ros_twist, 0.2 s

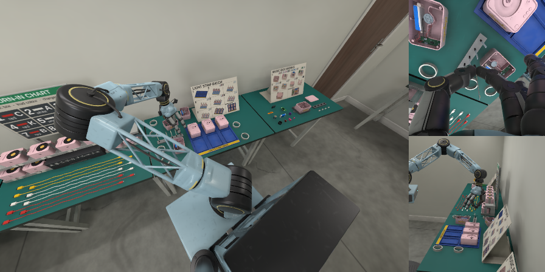R 680 -25 965, -10 -2 -100, -94 -33 10, 0, tips 0 -13 175, 30 95 176, 0 6 178, -30 95 176. Camera 2 161 1698, 49 -34 -80, -57 -82 0

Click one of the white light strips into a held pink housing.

twist: {linear: {x: -0.023, y: -0.121, z: -0.011}, angular: {x: 0.02, y: 0.02, z: 0.76}}
gripper: {position: 0.000}
thumb: {thumb_x: 0.000, thumb_y: 0.000, thumb_z: 0.000}
index: {index_x: 0.000, index_y: 0.000, index_z: 0.000}
middle: {middle_x: 0.000, middle_y: 0.000, middle_z: 0.000}
ring: {ring_x: 0.000, ring_y: 0.000, ring_z: 0.000}
